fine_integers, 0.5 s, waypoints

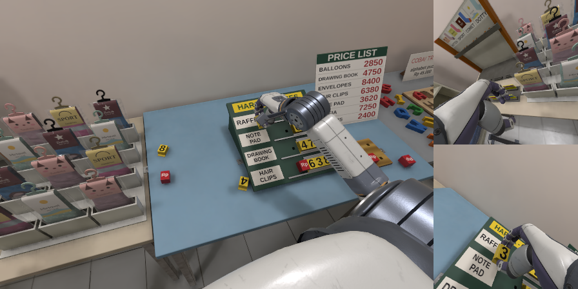R 491 -436 157, 28 -7 -96, 93 -22 29, 29, tips 15 24 124, 24 69 125, 6 69 125, -10 42 56, -22 42 51. L 470 390 207, 0 0 -100, -97 -25 0, 37, tips 15 -20 124, 24 -73 125, 6 -73 125, -10 -41 66, -21 -39 59. Base. Head -31 49. Camera 117 -40 638, 56 -33 -76, -51 -86 0
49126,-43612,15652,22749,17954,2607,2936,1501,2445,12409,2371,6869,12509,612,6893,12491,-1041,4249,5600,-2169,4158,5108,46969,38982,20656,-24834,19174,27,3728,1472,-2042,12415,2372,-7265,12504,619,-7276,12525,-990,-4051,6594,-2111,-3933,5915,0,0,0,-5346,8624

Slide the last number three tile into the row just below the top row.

44764,-51784,11754,22635,17383,3009,1391,1606,4246,11909,2243,6063,12321,585,6055,12198,-1064,4260,5584,-2092,4061,5211,46980,38995,20654,-24830,19166,49,3748,1493,-2091,12419,2375,-7242,12500,617,-7252,12522,-996,-4038,6512,-2115,-3937,5843,-19,-55,-2,-5172,8619
